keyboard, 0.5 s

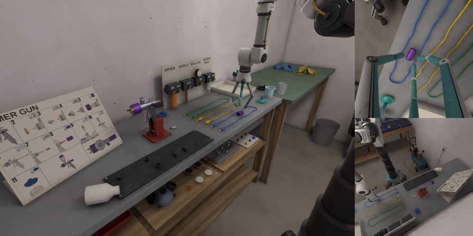R 373 466 1057, 0 100 0, -66 0 75, 33, tips 0 -37 199, 14 8 199, -14 8 199. Base. Camera 530, -1 46 89, 100 2 0

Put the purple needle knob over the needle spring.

> a2 f23 w2 x1
